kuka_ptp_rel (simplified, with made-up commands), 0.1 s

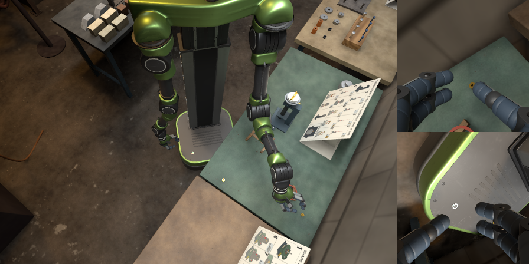R joints 101 -5 30 40 -41 95, 100 -253 403, -4 54 -84, -72 57 40, 29, tips 0 -24 145, 12 23 147, -12 23 146. L joints -1 17 90 1 -67 83, 712 298 874, 55 62 -56, 33 -78 -53, 22, tips 0 20 145, 12 -19 146, -12 -19 147. Torso joints 580. Base. Camera 753 -158 2042, -40 5 -92, 17 99 -2

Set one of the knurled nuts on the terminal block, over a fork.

R: GRIP(28.9)
L: PTP_REL {A1 1.27, A2 1.79, A3 -2.59, A4 0.90, A5 2.14, A6 9.56}
